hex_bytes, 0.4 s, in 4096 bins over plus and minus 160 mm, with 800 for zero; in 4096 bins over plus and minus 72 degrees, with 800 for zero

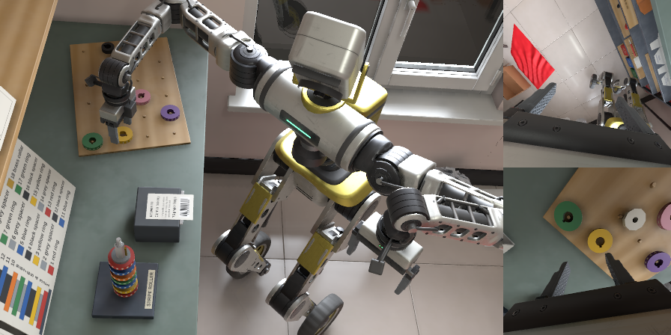R -236 1243 1078, 0 100 0, 33 0 95, 65. L 347 1038 578, 0 100 0, -72 0 69, 110. Base. Camera 1323, 7 78 62, 100 -9 0

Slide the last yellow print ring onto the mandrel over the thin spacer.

8B19548CD80380B7D967F800800800800800800000800800800
